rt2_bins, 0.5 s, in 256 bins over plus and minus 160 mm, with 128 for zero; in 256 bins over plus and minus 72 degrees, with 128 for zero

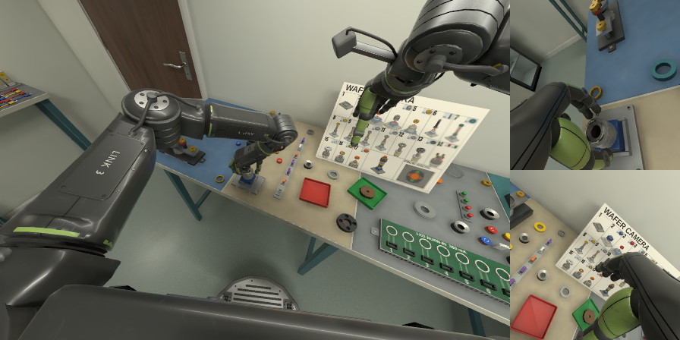R 451 -197 306, 0 0 -100, 94 -33 0, 96, tips 15 -12 123, 21 106 124, 4 106 125, -13 107 122, -28 104 102. L 486 73 68, 0 0 -100, 1 -100 0, 51, tips 15 -14 124, 24 -80 125, 6 -80 126, -10 -40 66, -21 -39 59. Base. Head 6 50. Camera 100 6 546, 63 7 -77, 10 -99 0

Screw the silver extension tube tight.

0 128 128 128 128 128 128 0 128 128 128 128 128 128 128 128 128 128 128 128 128 128 128 127 130 128 128 128 231 118 128 128 128 128 128 128 128 128 128 128 128 128 128 128 128 128 128 128 128 128
